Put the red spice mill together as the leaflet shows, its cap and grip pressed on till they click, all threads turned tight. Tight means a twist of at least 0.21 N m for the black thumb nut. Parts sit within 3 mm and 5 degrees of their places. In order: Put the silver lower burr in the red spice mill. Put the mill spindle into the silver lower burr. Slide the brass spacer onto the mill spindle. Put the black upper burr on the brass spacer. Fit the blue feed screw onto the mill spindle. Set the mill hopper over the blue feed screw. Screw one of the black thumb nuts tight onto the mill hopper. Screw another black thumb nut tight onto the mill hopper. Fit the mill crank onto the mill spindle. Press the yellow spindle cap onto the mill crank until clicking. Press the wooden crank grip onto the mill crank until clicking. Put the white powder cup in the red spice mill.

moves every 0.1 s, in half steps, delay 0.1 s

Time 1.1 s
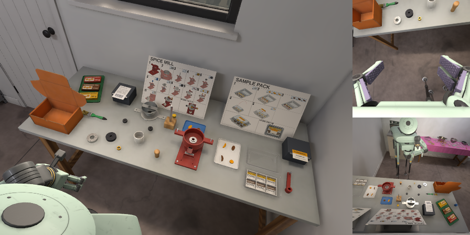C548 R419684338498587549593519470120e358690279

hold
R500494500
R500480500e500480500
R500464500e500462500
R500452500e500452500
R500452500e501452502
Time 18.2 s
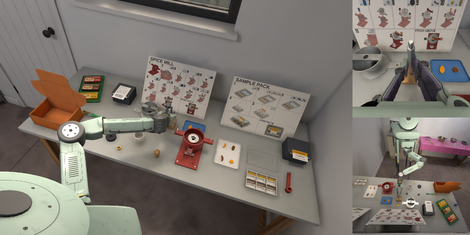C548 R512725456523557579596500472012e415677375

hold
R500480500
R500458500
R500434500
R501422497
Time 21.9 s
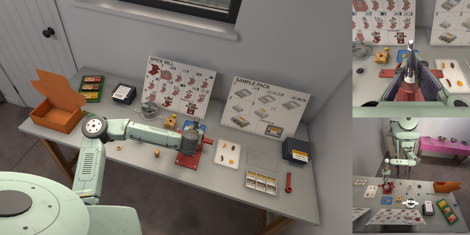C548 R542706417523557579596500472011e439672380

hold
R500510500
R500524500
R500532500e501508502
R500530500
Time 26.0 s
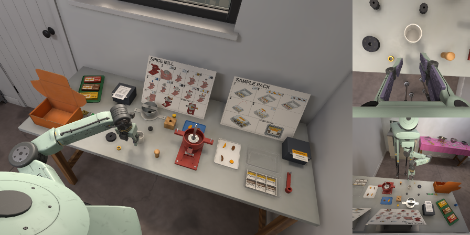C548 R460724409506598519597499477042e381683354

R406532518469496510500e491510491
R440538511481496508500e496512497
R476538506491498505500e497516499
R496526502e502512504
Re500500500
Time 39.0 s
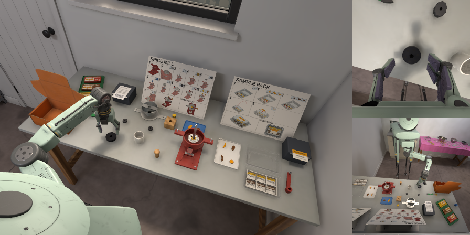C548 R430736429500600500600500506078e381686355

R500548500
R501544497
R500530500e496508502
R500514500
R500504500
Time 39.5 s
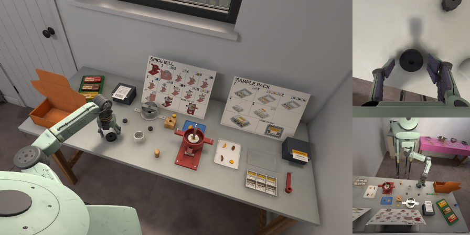C548 R430745429500600500600500507078e380691354

hold
R500500500500500500469
hold
hold
hold
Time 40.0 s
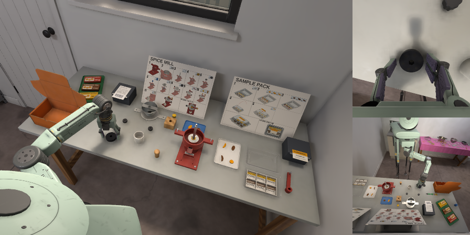C548 R430745429500600500600500507063e380691354

hold
hold
hold
hold
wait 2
R500474500
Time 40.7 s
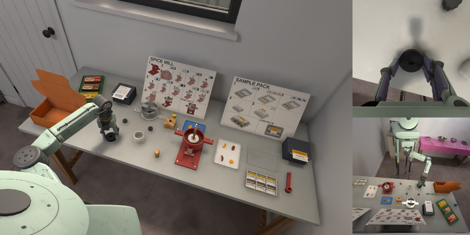C548 R430745429500600500600500507057e380691354

R505450497500502500500
R527432483500504500500
R552430466501508502500e507462505
R574438452501510502500e511464508
R587446442500512500500e515468512
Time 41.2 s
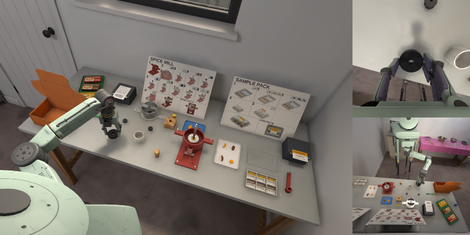C548 R439730423500600501600500502057e382683355

R593456441497514499500e524476519
R594454446497514499500e531474524
R596454451500514500500e538454525
R596452456500514500500e546434523
R600450463500514500500e556442529
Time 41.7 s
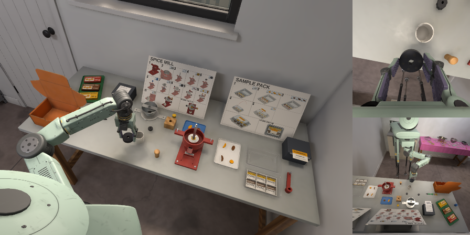C548 R464719410499600500599501489057e390673361

R599450470499514498500e563462534
R600450479499514498500e572470539
R602450487499514498500e580470537
R600454492500514500500e586470534
R597458499500514500500e587476531
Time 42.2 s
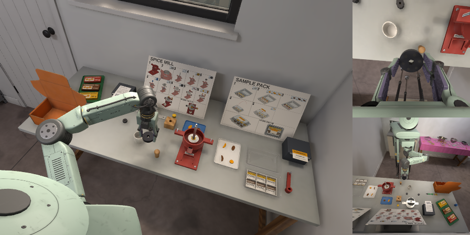C548 R490706405499600500597500477057e409664370

R596460501500512500500e589480527
R593464505502510499500e588482521
R591466506502510499500e587482515
R591466509502510499500e590486511
R588466512502510499500e591486506
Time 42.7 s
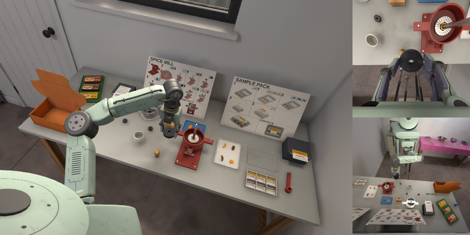C548 R515697406499600500595500467057e434659376

R586468513502508499500e591490501
R590468511499508498500e597488496
R585470511502508499500e596488490
R568476509502508499500e579490487
R549482508502506499500
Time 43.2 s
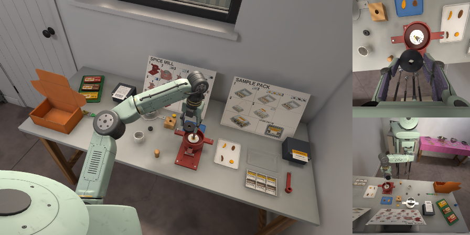C548 R536689409499600499592500460057e458656374

R525490505
hold
R500498500
hold
hold
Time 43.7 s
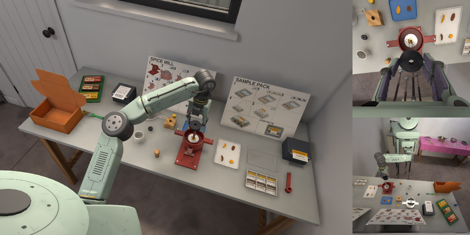C548 R540688410500600500591500459057e462656374

hold
R498500501
hold
R500500500
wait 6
R507504517500502500500
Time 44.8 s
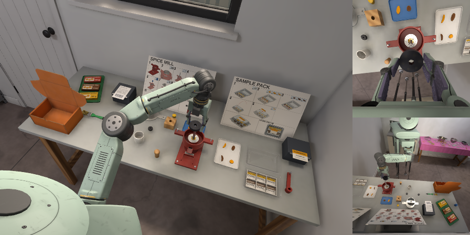C548 R540689410500600500591500459057e462656374

R512508532
R515516537500502500500
R511520530
R507522517502502499500
R501520506
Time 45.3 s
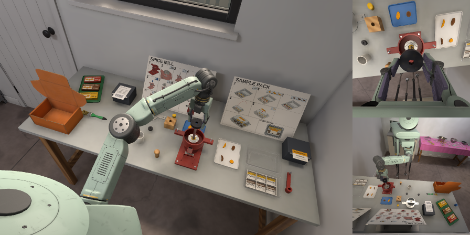C548 R542693417500600499591500458057e469660374

R500520500
R500516500
R500508500
hold
R500498500
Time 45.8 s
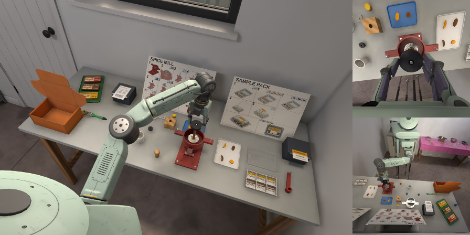C548 R542697418500600500591500458057e467662375

hold
R500502500
R499518498e493502504
R500538500e486512507
R500554500e483522511
R500562500e484528513
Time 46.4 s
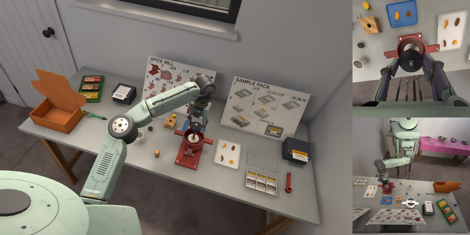C548 R542702418500600500591500458057e465664376

R498562501e484530513
R500560500e488530511
R500556500e489528508
R500546500e492522506
R500522500e495510503
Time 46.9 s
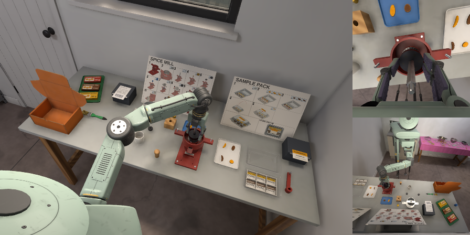C548 R542718418500600500591500458057e462671379

R500504500
hold
hold
R500500500500500500510
R499500498500500500506
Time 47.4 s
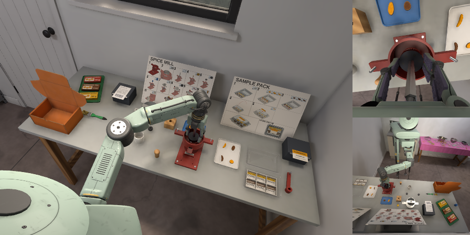C548 R542720418500600500591500458059e462672379

hold
hold
hold
hold
R500478500
R500452500
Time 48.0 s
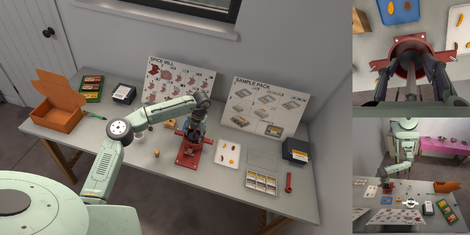C548 R542719418500600500591500458063e462671379

R502422499
R500402500e522452482
R499392503e528444476
R497390506504500498483e524444473
R476410519516496496500
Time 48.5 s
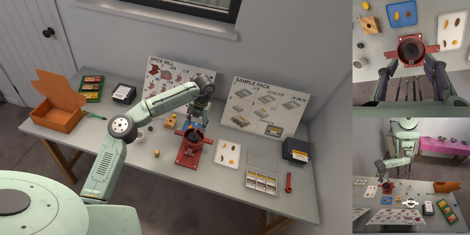C548 R542694418501600501591499458063e467659374

R453434534526492493500
R422462541532486492500
R403482540534484491500
R392496535534484491500e360502504
R389498534532484492500
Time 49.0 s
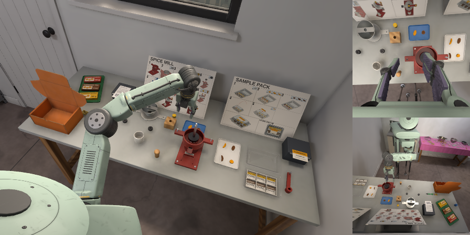C548 R522684427506596529595504469050e440654374

R389500534531484495500e380522491
R391500533531482495500e390532488
R391500533530482493500e394528479
R389498534532482492500e394518466
R392500535531484495500e402516461
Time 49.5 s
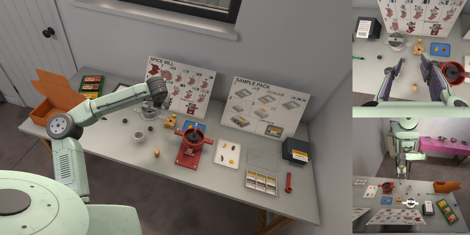C548 R493684436505582556599504485046e410660369

R394502538529484496500e413520460
R396504544527484495500e425522461
R396504548525482496500
R398506554521482498500
R402508559517484498500
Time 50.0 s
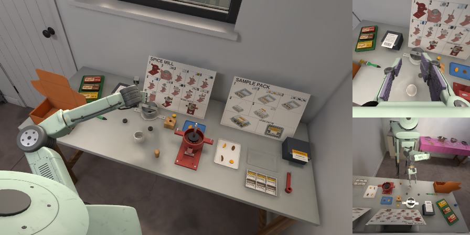C548 R465685447498567575600502501046e390666359

R406510566515484499500
R407512572512482498500e477520487
R414512577511482499500e492514498
R420512579507484501500
R421514582504484500500
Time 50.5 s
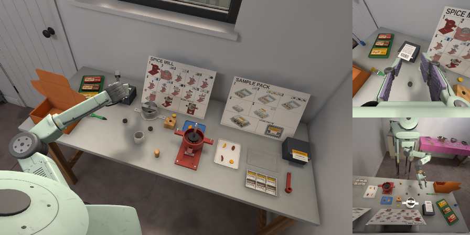C548 R442688466487559580599500516046e386671357

R423516581503484501500
R429514579503484501500
R434514576503486501500
R449510561503490501500
R465506541503492501500
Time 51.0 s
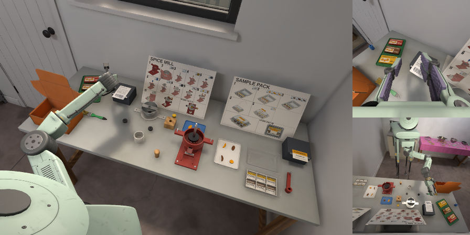C548 R423692486476558578596500529046e392675363

R483502520
hold
hold
hold
hold
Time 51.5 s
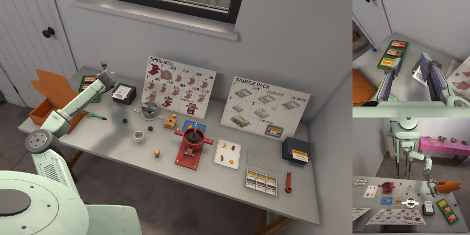C548 R421692488475557578595500531046e393676364

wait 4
R483508511500492500500
R462520522500482500500e519500515
R442532535500472500500e536502526
R428536543500466500500
R423538547500462500500
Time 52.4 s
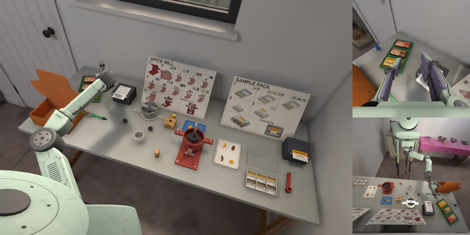C548 R412697494464557574590500544046e400677368

R423536547500464500500
R438530537500470500500
R456520523503478501500
R479510511503488501500
R491504505
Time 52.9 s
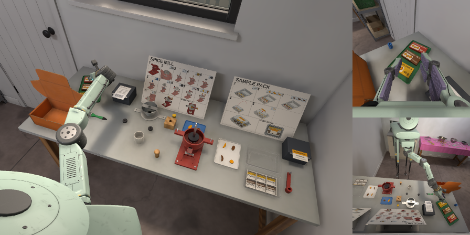C548 R397704503446558562575500566046e416681377

hold
hold
R499500498
hold
R496500497 B501500500
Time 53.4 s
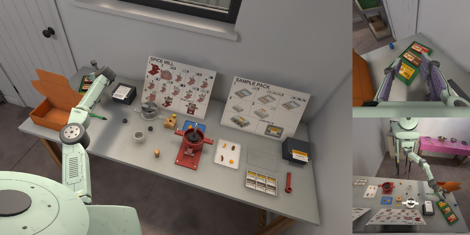C548 R396704503446557562575500566046e416681377

R495500496 B502500499
R494500494 B503499499
R494500494 B503499498
R491500491500498500500 B503499498
R490500490 B504499498
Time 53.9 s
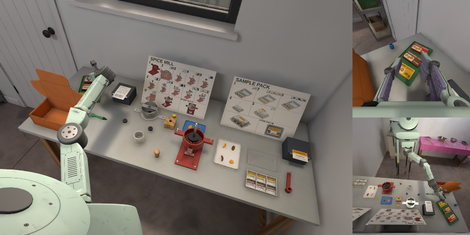C548 R396704503446557562575500566046e414681377

R486500487 B505498498
R486502487 B506498497
R485500485498498501500 B506498496
R484500484 B507498496
R481500483500498500500 B507498496
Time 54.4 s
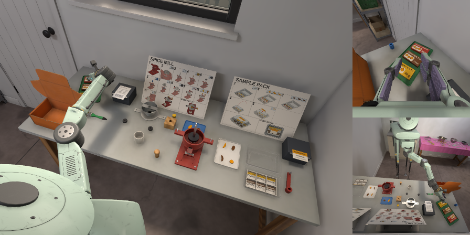C548 R396704503446557561575500566046e410681378

R479500479 B508498496
R478500478500498500500 B509498496
R477500479 B510497495
R476502477500498500500e468492484 B510497495
R475502475499496498500 B510497494
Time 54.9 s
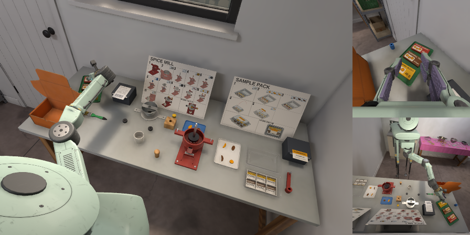C548 R396704503446557562575500566046e405680379

R472498472 B511497494
R472500472500498500500 B511497494
R469502472500498500500 B512496494
R468500470500496500500 B513496493
R467500468 B513496493
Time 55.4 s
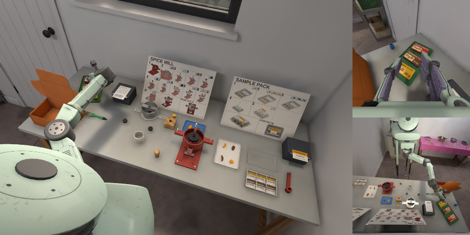C548 R396704503446557562575500566046e400680380

R470502469498498501500 B513496493
R465500465497496499500 B514496493
R465498465500496500500 B515496493
R464502466500496500500 B515496492
R463502464 B515496492
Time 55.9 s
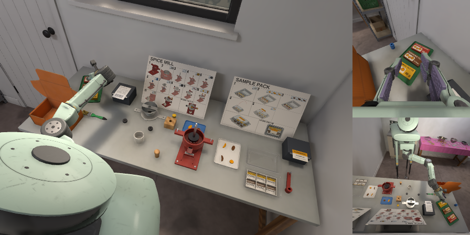C548 R396704503445557562575500566046e397680381

R465498463500496500500 B515496492
R461500461e467490464 B515495492
R460502461499496498500e467492464 B516495492
R459500460499496498500 B516495492
R462498461500496500500 B516496491
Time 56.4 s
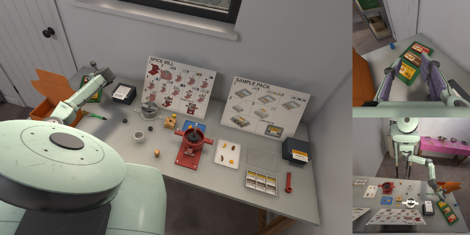C548 R396704502446557562575500566046e393679382

R460504459498496501500 B516495491
R459500458500496500500 B517495491
R458500458500496500500 B518495491
R458500459500496500500 B518495491
R457500457 B518495491
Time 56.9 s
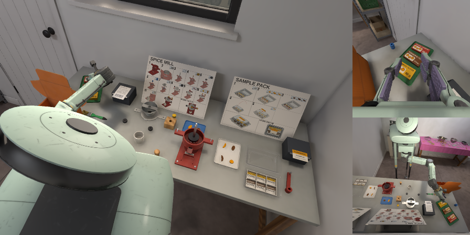C548 R396704502445557562575500566046e392680383

R456502457497496500500 B517495491
R456500458499494498500 B517495491
R456500458e476494458 B517495490
R457500457500496500500 B518495490
R457500457498496501500 B518495491
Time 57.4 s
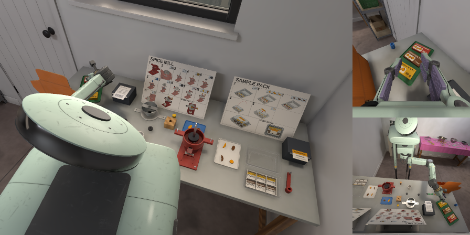C548 R395704502446557562575499566046e392679382

R457500458498496501500 B518495491
R456500458500496500500 B518495491
R458500457500496500500 B518494491
R460500458500496500500 B517494491
R460500458500496500500 B517495491
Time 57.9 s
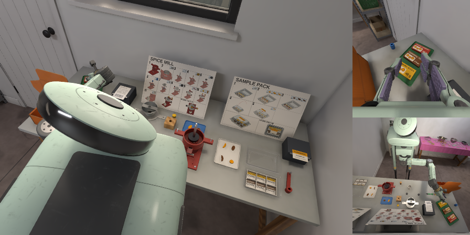C548 R395705502445557561575500566046e393680382

R460500458500496500500 B517496491
R457500458500496500500 B517495491
R458500460500496500500 B517495491
R462500459500496500500e487496455 B516495491
R460502461499496499500 B516495491
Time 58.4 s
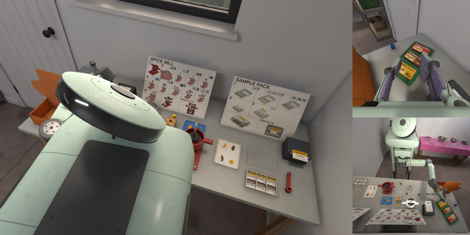C548 R395704502445557562575500566046e395681381

R460500461499496499500 B516495492
R464498463500496500500 B516496492
R463500463 B515496492
R462500462500496500500 B515496492
R466500464 B515495492
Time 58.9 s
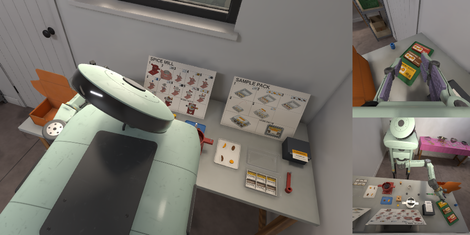C548 R395704502446557562575500566046e399682380

R467500465499496501500 B515496492
R465502467 B514496493
R466500468500498500500 B513496493
R469500469500496500500 B512496494
R472500469500496500500 B512496494
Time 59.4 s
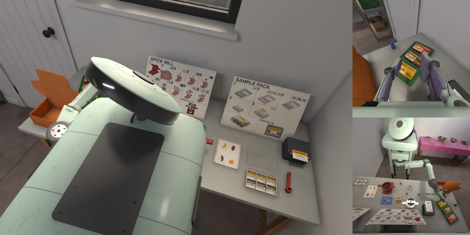C548 R395704502446557562575500566046e403683379

R470500470 B512497494
R472500472500498500500 B512497494
R474500475500498500500 B511497494
R476500476500498500500e500496475 B510497494
R475500476500498500500 B510497495
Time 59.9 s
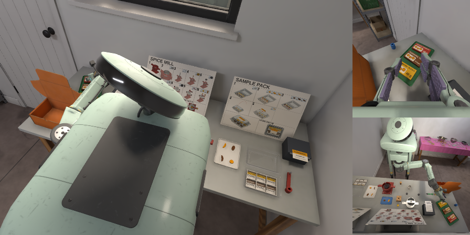C548 R395705502445557561575500566046e407684378

R477500478500498500500 B510497495
R480502481 B509498496
R481500479500498500500 B508498496
R481498479 B507498496
R484500482500498500500 B506498496
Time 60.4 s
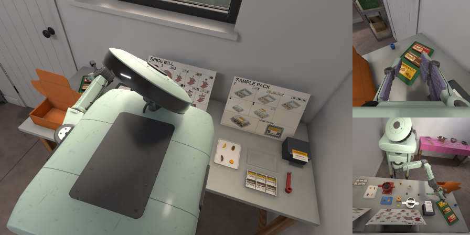C548 R395705502445557561575500567046e410684377

R485500486500498500500 B506498496
R487500488 B506498497
R488500489 B505498498
R491500489 B504499498
R491500489500498500500 B503499498
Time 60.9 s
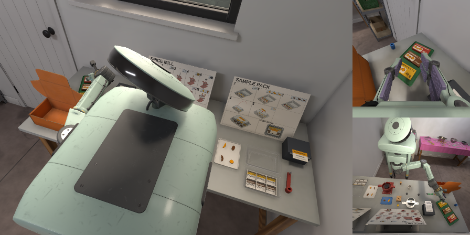C548 R395704502445557561575500566046e412684377

R493500493 B503500498
R494500495
B502500499
R497500497
hold
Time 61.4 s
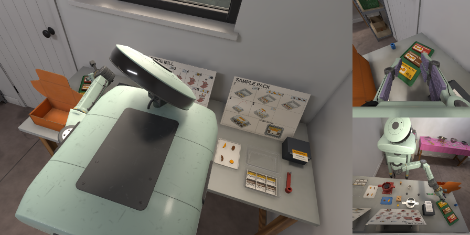C548 R395704502445557561575500567046e413685377

hold
R478496510500494500500
R456496522500486500500
R428498535500478500500
R410500543500474500500
